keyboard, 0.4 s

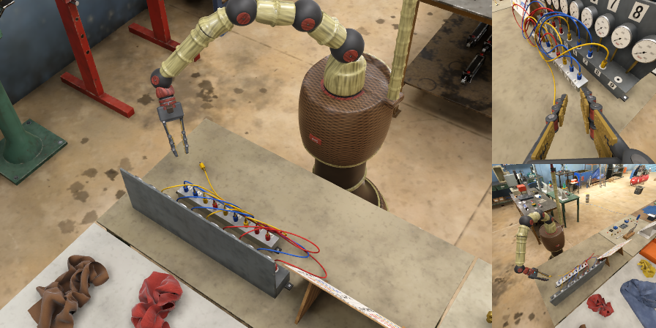R -342 1646 1491, 20 76 -62, -95 0 -30, 28. Base. Camera 1792, -4 76 65, 100 6 0

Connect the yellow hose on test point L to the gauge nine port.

> d32 f12 w23 i23 q5 j9
